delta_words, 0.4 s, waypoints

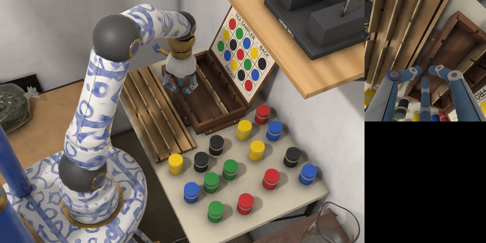R 5 1114 911, -1 100 0, 91 0 42, 17, tips 0 -17 146, 15 8 147, -14 8 147. Base. Camera 2054, 1 82 57, 100 -1 0

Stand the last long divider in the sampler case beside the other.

R left 64 down 9 near 30 tipaway 0 open 1t500500500i500500499m500500500 B500500500
